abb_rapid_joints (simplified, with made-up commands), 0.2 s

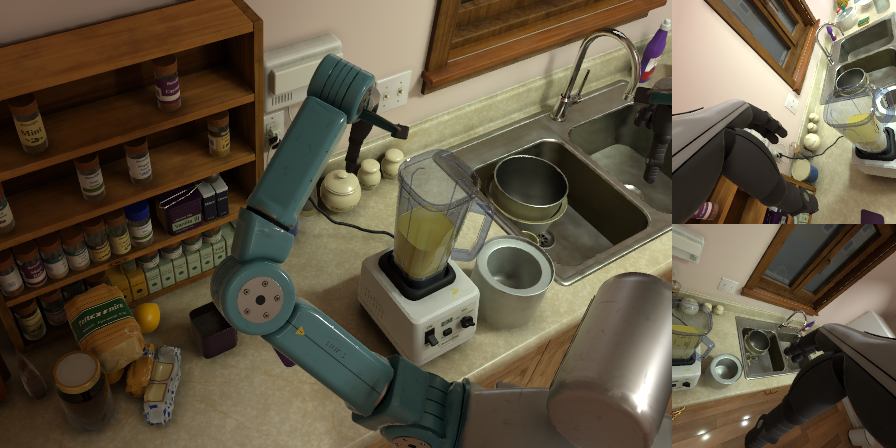R joints 162 -12 -108 26 -53 109 -141, 346 11 769, 0 0 -100, 100 0 0, 96, tips 15 -12 123, 21 106 124, 4 106 125. L joints 7 124 36 87 117 -86 15, 364 411 656, 8 1 -100, -100 3 -8, 81, tips 15 1 124, 21 -93 126, 4 -95 125. Torso joints 491. Camera -484 308 1391, 67 10 -74, 22 -97 7
T_ROB_R: MoveAbsJ [162.0,-12.4,-108.1,25.8,-52.9,108.7,-140.7], v10, fine, tool0;
T_ROB_R: g_MoveTo 96.0;
T_ROB_R: Set_thumb [15.0,-12.0,123.1];
T_ROB_R: Set_index [21.2,105.6,124.3];
T_ROB_R: Set_middle [4.0,106.3,125.3];
T_ROB_L: MoveAbsJ [7.0,123.8,35.5,87.3,117.5,-86.1,14.8], v10, fine, tool0;
T_ROB_L: g_MoveTo 80.7;
T_ROB_L: Set_thumb [15.3,1.3,124.5];
T_ROB_L: Set_index [21.1,-93.5,125.7];
T_ROB_L: Set_middle [4.0,-95.3,125.4];
Set_torso [490.9];

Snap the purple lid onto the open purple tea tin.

T_ROB_R: MoveAbsJ [162.0,-12.3,-108.2,26.0,-52.9,108.7,-140.7], v10, fine, tool0;
T_ROB_L: MoveAbsJ [13.4,112.0,30.8,98.9,108.1,-82.0,16.3], v300, fine, tool0;
T_ROB_L: g_MoveTo 70.7;
T_ROB_L: Set_thumb [15.3,-1.7,124.4];
T_ROB_L: Set_index [21.1,-91.5,125.7];
T_ROB_L: Set_middle [4.2,-91.7,125.3];
